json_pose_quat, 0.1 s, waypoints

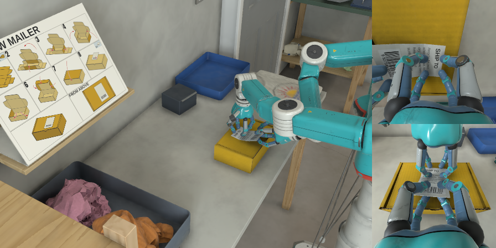R 458 17 903, 90 -12 -42, -39 -66 -64, 24, tips 0 -18 123, 18 0 123, 0 19 123, -21 0 124. L 540 1 885, 0 1 -100, 80 60 1, 36, tips 0 24 123, 24 0 123, 0 -25 123, -22 0 123. Base. Camera 217 1285 1868, 32 -74 -59, -92 -40 1
{"right": {"position": [0.458, 0.017, 0.903], "rotation": [0.172, -0.756, 0.375, -0.508], "gripper": 0.024, "thumb": [0.000, -0.018, 0.123], "index": [0.018, 0.000, 0.123], "middle": [0.000, 0.019, 0.123], "ring": [-0.021, 0.000, 0.124]}, "left": {"position": [0.540, 0.001, 0.885], "rotation": [0.001, 0.448, 0.894, 0.004], "gripper": 0.036, "thumb": [0.000, 0.024, 0.123], "index": [0.024, 0.000, 0.123], "middle": [0.000, -0.025, 0.123], "ring": [-0.022, 0.000, 0.123]}, "base": [0.000, 0.000, 0.000]}

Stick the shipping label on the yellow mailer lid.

{"right": {"position": [0.450, 0.018, 0.903], "rotation": [0.175, -0.753, 0.376, -0.511], "thumb": [0.000, -0.019, 0.123], "ring": [-0.018, 0.000, 0.124]}, "left": {"position": [0.540, 0.002, 0.877], "rotation": [-0.006, 0.446, 0.895, 0.001], "gripper": 0.038, "thumb": [0.000, 0.027, 0.124], "index": [0.025, 0.000, 0.123], "ring": [-0.033, 0.000, 0.126]}}
